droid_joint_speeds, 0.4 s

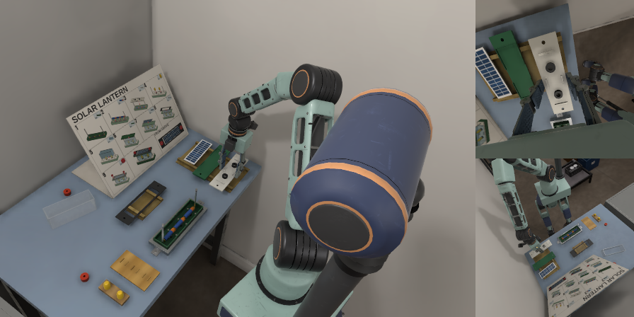R joints 49 39 23 104 -22 41 -117, 449 -257 69, 0 0 -100, -97 -23 0, 54. Torso joints 359. Base. Camera -92 490 1025, 41 -59 -70, -72 -68 15

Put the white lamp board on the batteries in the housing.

[0.05, -0.51, 0.19, 0.21, 0.23, 0.27, 0.02, 0.66, 0.000, 0.000, 0.000, 0.000]
